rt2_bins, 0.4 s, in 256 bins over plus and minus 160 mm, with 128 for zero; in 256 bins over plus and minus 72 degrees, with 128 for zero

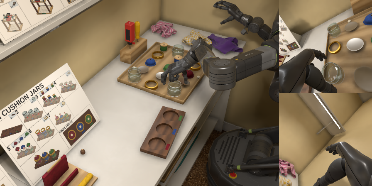R 411 -321 182, 89 -22 -41, 44 9 90, 96, tips 15 -12 123, 21 106 124, 4 106 125, -13 107 122, -28 104 102. L 449 278 78, 0 0 -100, -91 -41 0, 89, tips 15 6 124, 24 -97 126, 6 -100 125, -10 -40 66, -22 -39 60. Base. Camera 43 1491 1025, 34 -70 -63, -90 -44 0

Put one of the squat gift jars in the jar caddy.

0 128 128 128 128 128 128 0 128 128 128 128 128 128 128 128 128 128 128 128 128 128 128 128 128 108 128 128 128 47 128 121 129 127 132 128 128 133 128 128 128 127 128 128 127 128 128 128
